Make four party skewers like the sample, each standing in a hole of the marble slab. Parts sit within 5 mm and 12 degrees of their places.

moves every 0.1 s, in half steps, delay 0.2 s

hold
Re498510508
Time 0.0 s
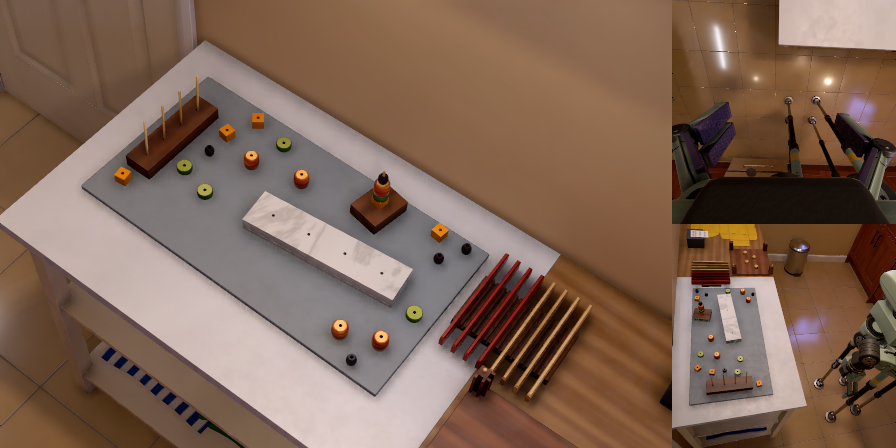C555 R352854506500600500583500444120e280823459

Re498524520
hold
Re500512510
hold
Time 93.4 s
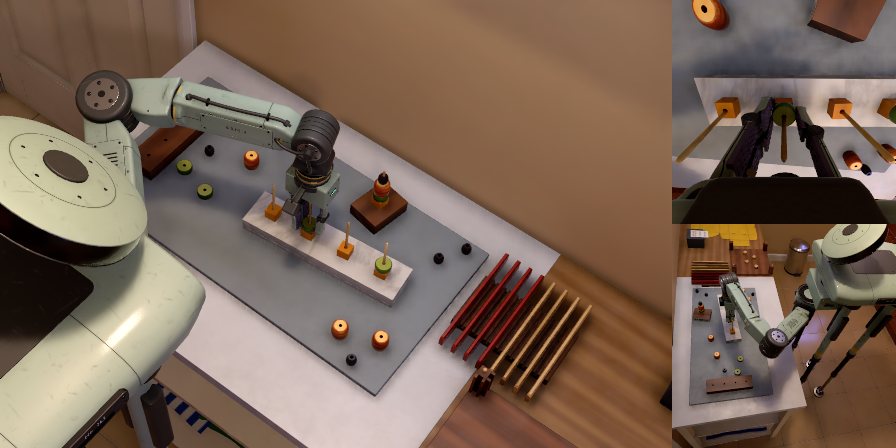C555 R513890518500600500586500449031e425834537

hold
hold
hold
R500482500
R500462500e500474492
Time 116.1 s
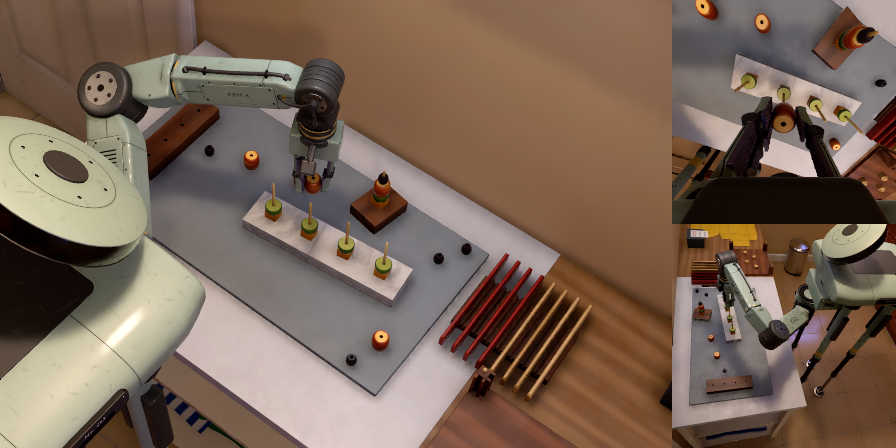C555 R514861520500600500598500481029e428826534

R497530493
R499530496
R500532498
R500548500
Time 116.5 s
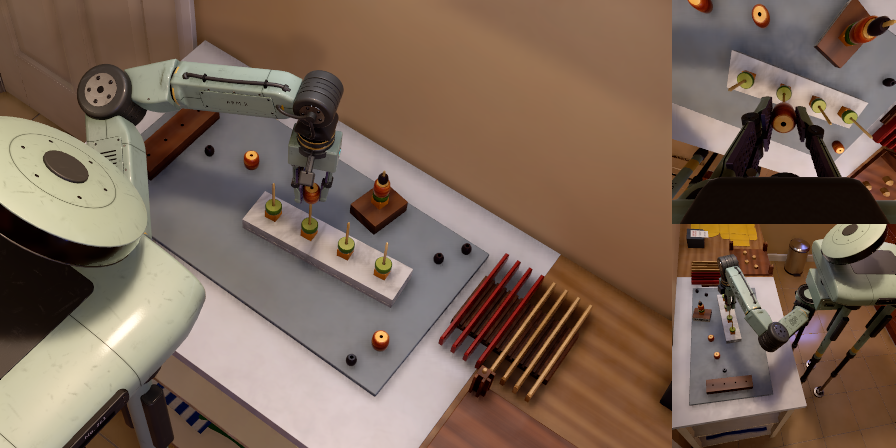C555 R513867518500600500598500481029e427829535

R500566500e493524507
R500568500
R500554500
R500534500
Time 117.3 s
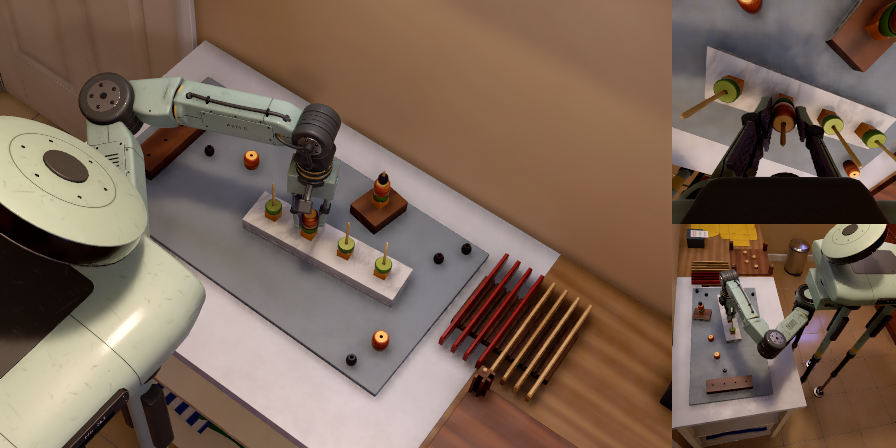C555 R513886518500600500598500481031e426837538

hold
hold
R500484502
R502470511500500500505
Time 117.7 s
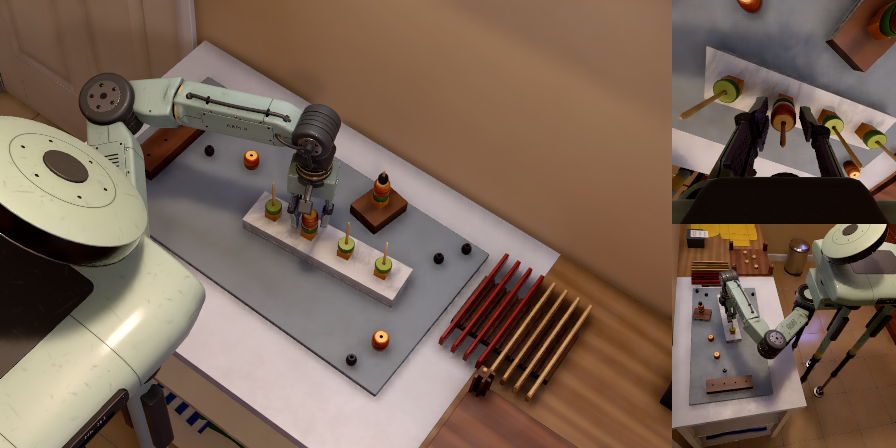C555 R513886518500600500598500481040e426837538

R507472538
R513484566
R509502587e500508502
R501516596e493514503
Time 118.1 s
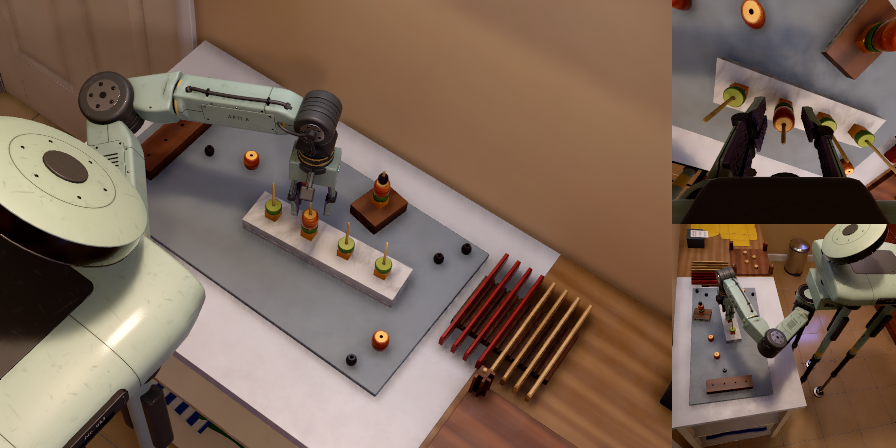C555 R514880526500600500598500481045e427836538

R486526599e483524503
R471532596e471526500
R452534586e458524496
R436532575e447524491
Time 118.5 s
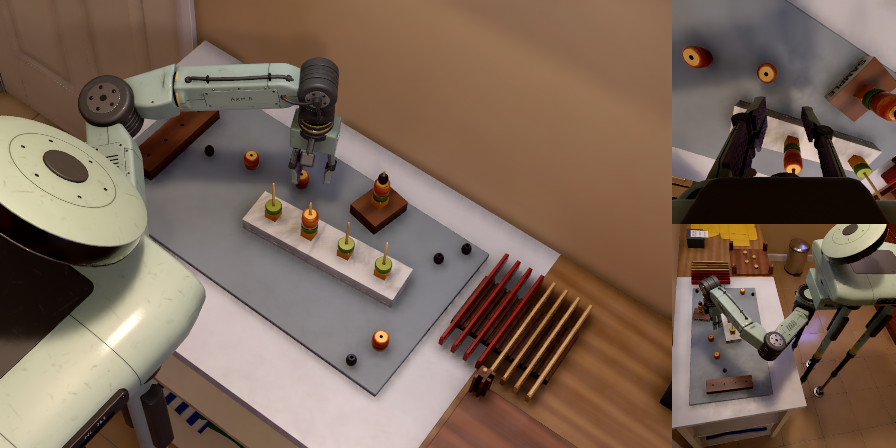C555 R512885547500600499598500481045e423840538

R420532562e434524485
R413528550e429522480
R420518535e433514477
R428510522
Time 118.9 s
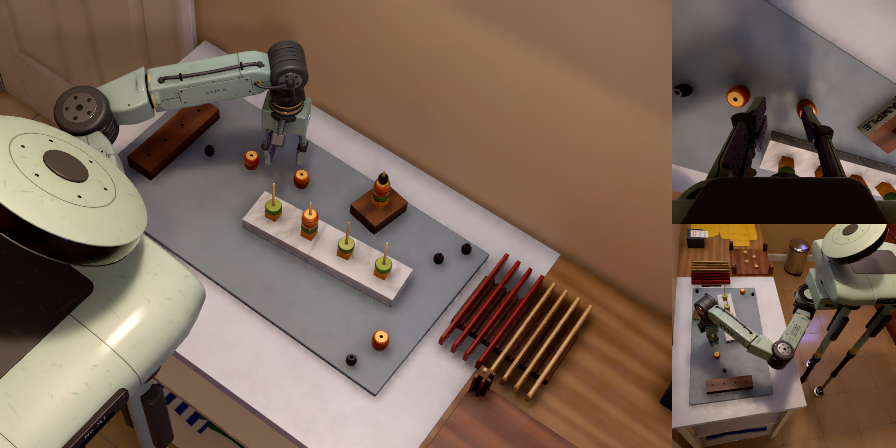C555 R496892560500600500598500481045e410845535

R449506512
R470502506
R487500504
R496500501
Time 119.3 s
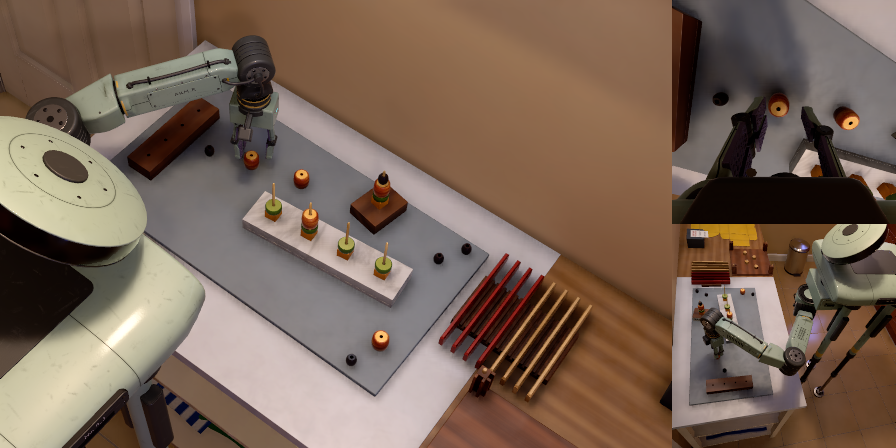C555 R484893563500600500598500481045e401847531

hold
hold
R500524500
R500544500
R500546500
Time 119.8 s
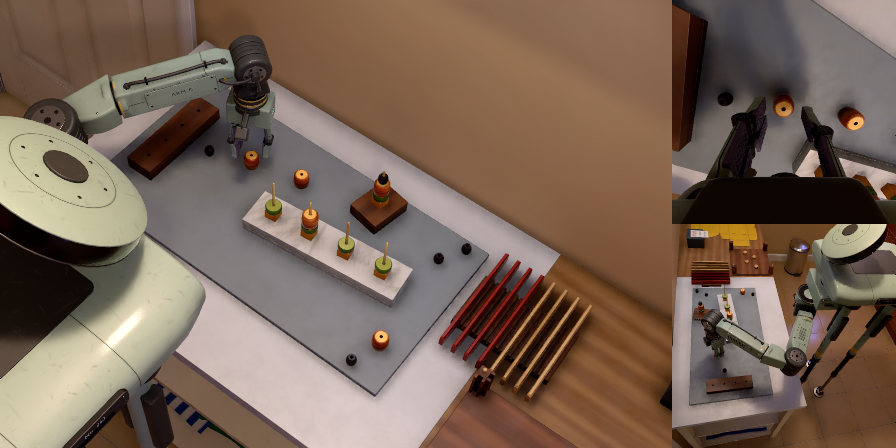C555 R484894564500600500598500481045e401848531

R500530500e496510499
R500514500
hold
hold
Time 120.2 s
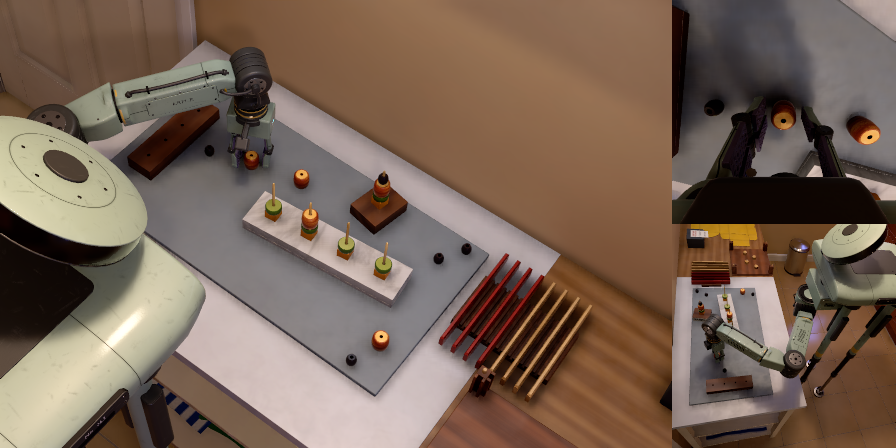C555 R484902564500600500598500481045e400851531

hold
R500500500500500500481
hold
hold
hold
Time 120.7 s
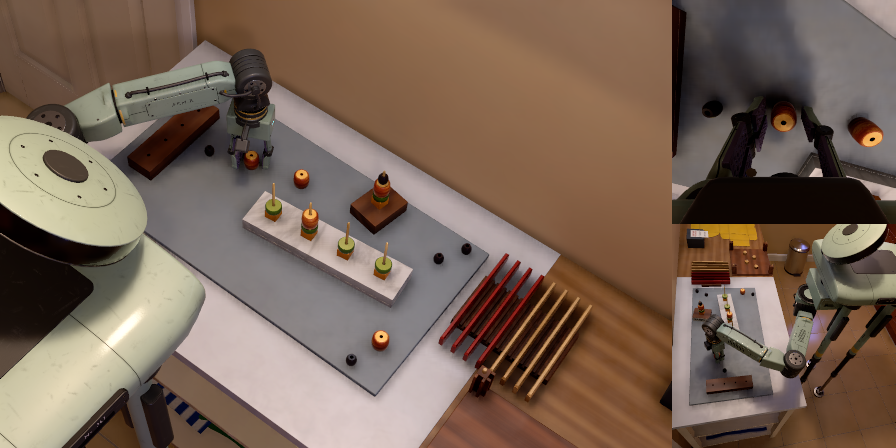C555 R484902564500600500598500481042e400851531

hold
hold
R500492500
R500480500
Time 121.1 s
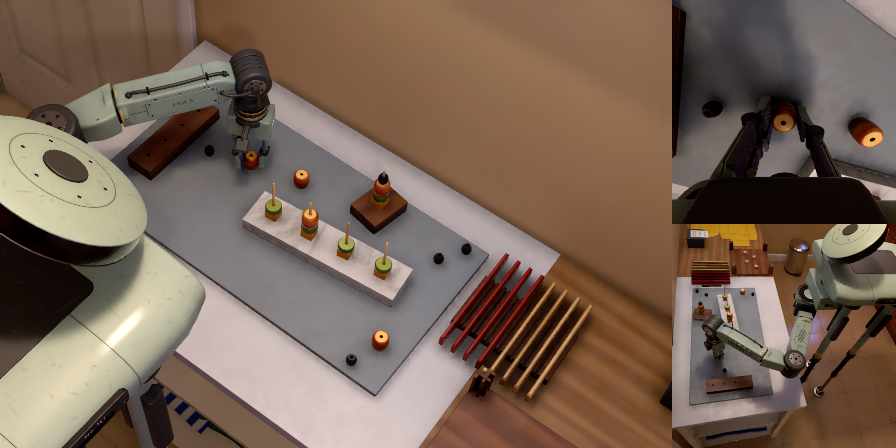C555 R484902564500600500598500481029e400851531

R504462493
R507442483
R512424470e505450495
R515414454e507420487
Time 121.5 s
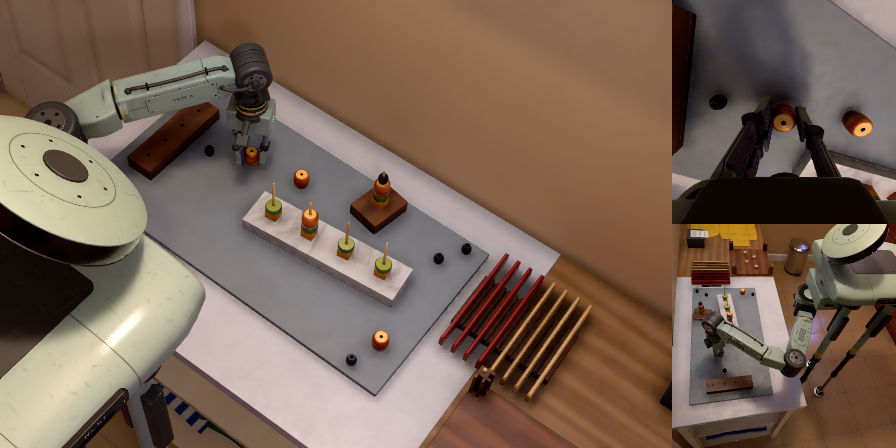C555 R484894562500600500598500481029e401848531

R520414443e507420485
R523416435e513436488
R524426431e516452491
R527428424e520454492
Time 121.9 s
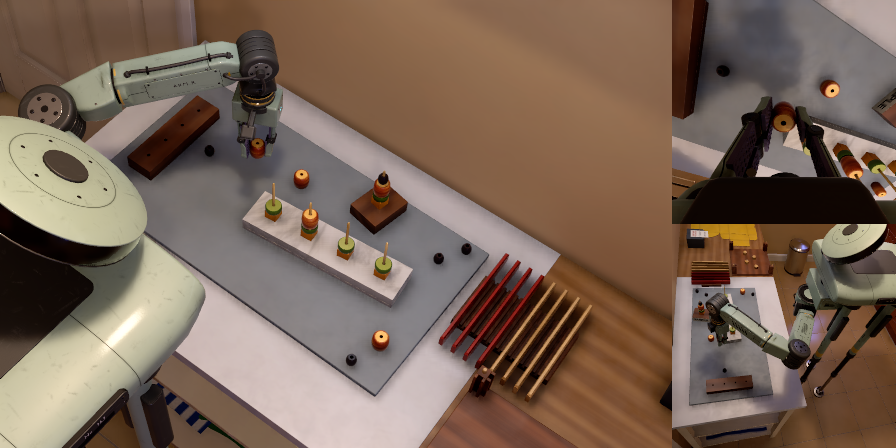C555 R488876551500600501598500481029e403832528

R527438426e520460494
R524454431e519466496
R519472447
R513488466
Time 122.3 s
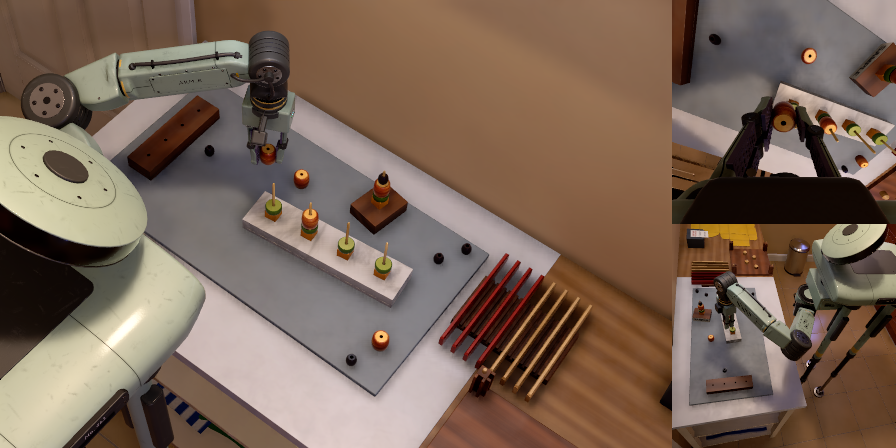C555 R494863535500600501598500481029e407823527

R508496479
hold
hold
hold
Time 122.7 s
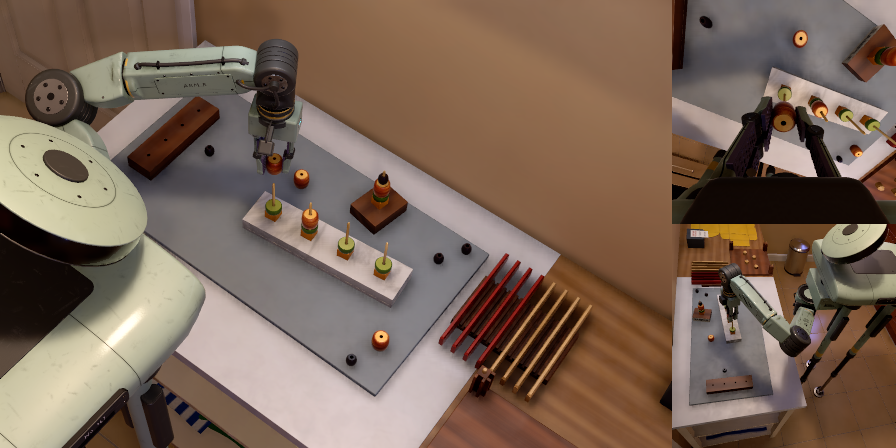C555 R496861530500600501598501481029e408822527

hold
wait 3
R499510494
R498522489
R500528492
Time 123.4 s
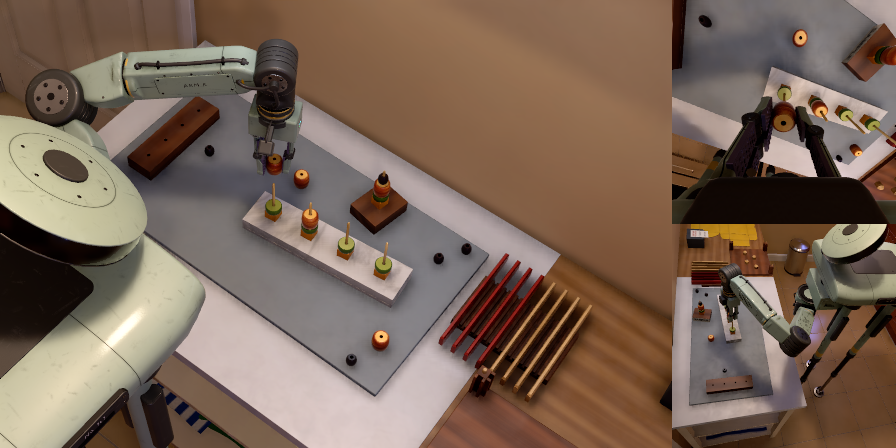C555 R496862530500600500598500481029e408822527

R499528494
R499528496
R500532500
R500550500e493518505
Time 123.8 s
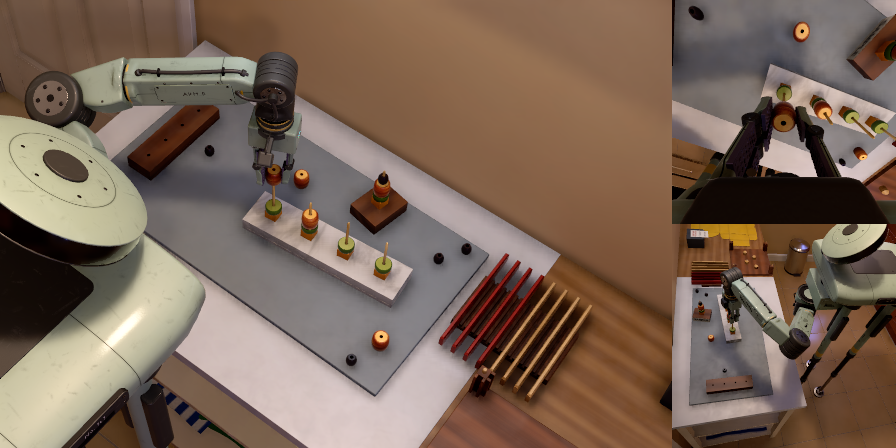C555 R496868528500600500598500481029e407825528

R500564498e491524506
R500564500e493526507
R500556500e495526507
R500536500e495518505
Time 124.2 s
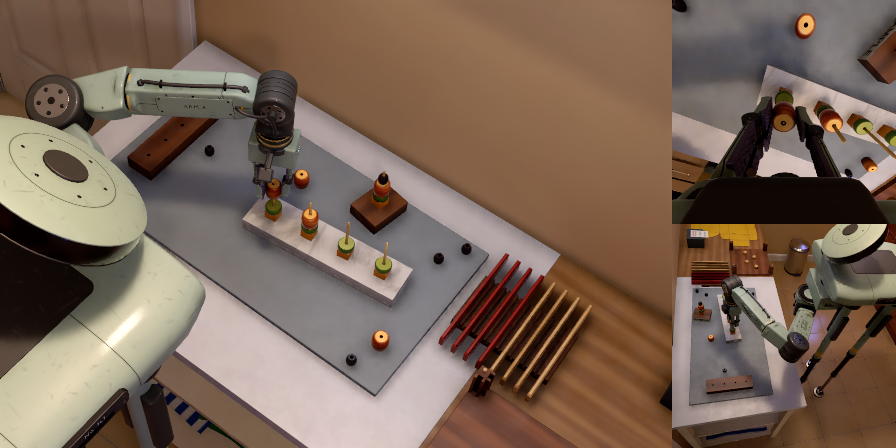C555 R496880528500600500598500481029e406830529

R500516500500500498511e498508502
R500506500e498502500
hold
hold
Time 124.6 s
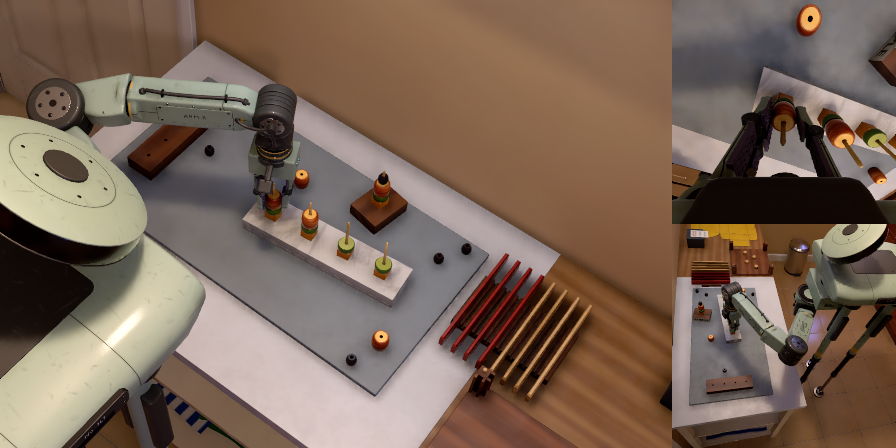C555 R496886528500600500598500481034e406832530

hold
hold
hold
R500486500
R500470500
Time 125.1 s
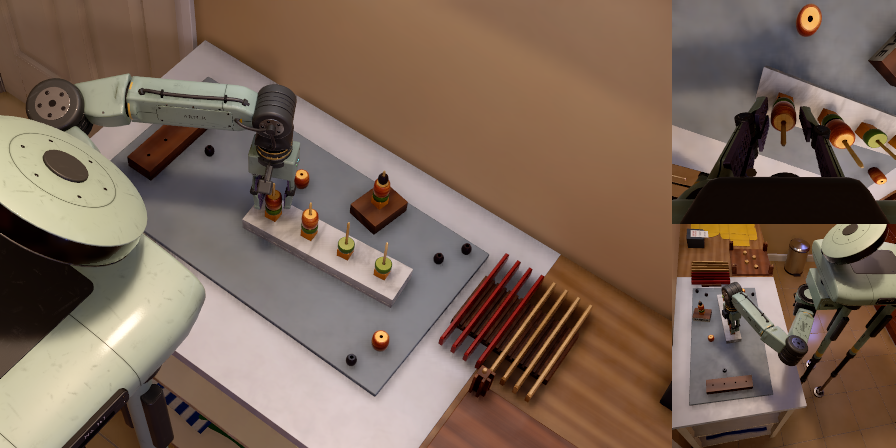C555 R496886528500600500598500481040e406832530

R499450504
R497440514498500500505
R492460541
R493494566e498502500
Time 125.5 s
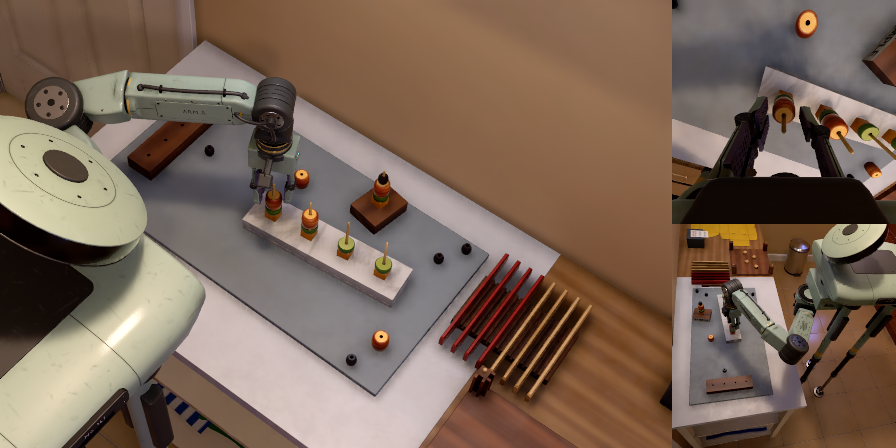C555 R496878529500600500598500481040e406829529

R504530574
R515554566
R531566557
R544562545502500500500
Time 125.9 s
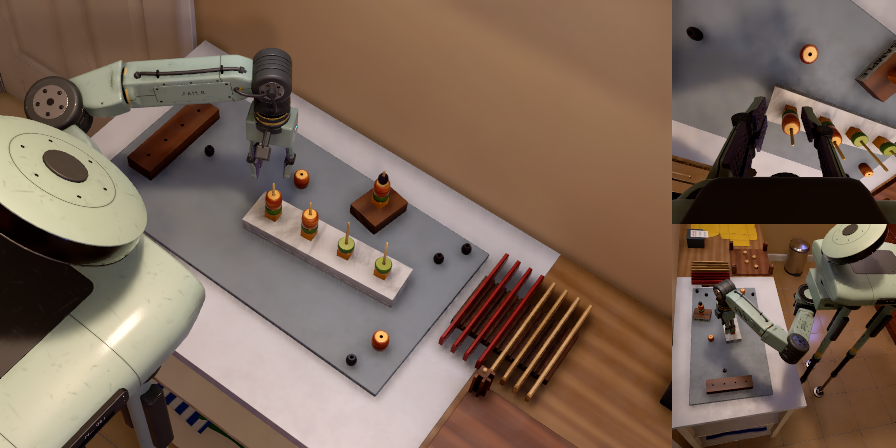C555 R495878542501600499598499481045e407832531

R550554534
R548542524e546510517
R538528516e536504511
R525514507e523502507
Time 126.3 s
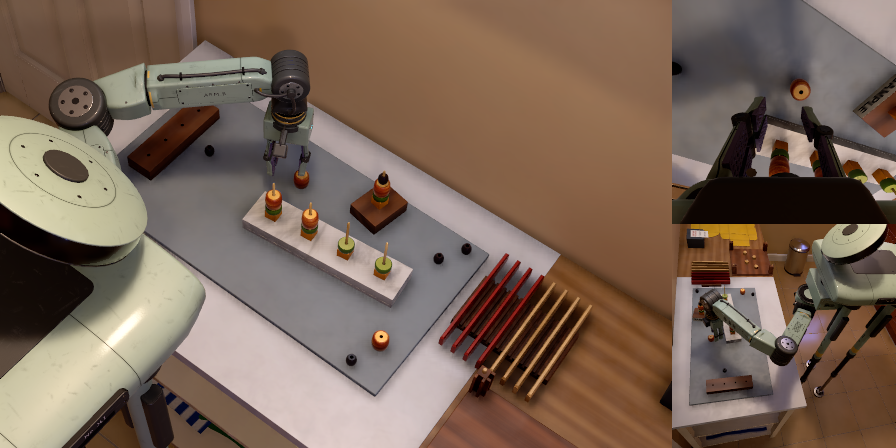C555 R504890551500600499598500481045e417838536

R512506502e511504504
R506502501
hold
hold
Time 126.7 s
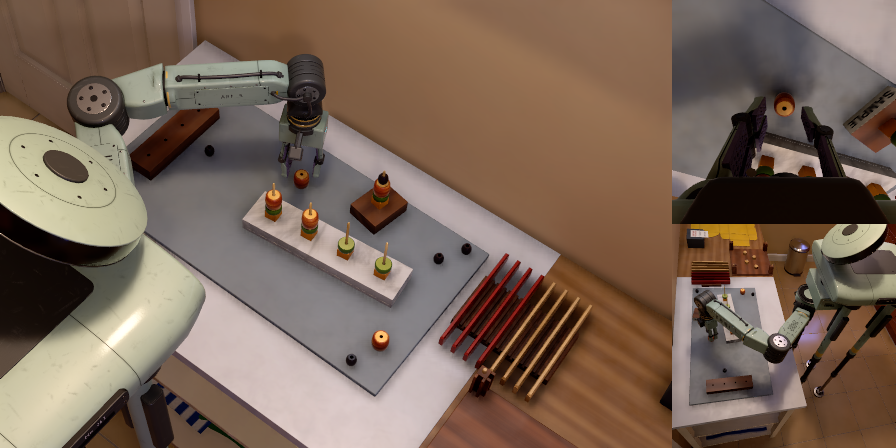C555 R509893553500600500598500481045e420838537

R500524500
R500546500
R500546500
R500528500
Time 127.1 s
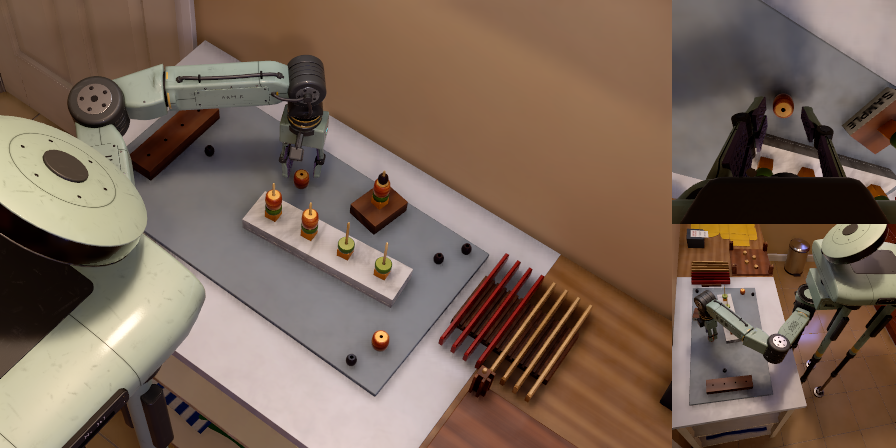C555 R509897553500600500598500481045e420841537

R500512500
hold
hold
R500500500500500500481
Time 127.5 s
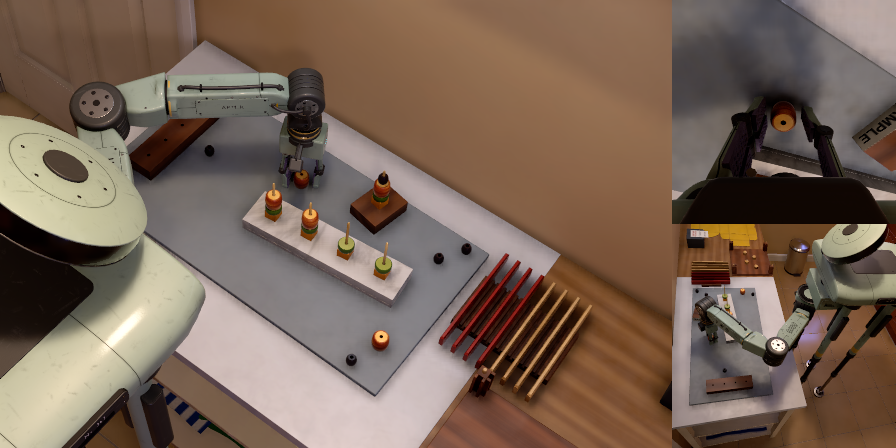C555 R509902553500600500598500481045e420843538

hold
hold
hold
hold
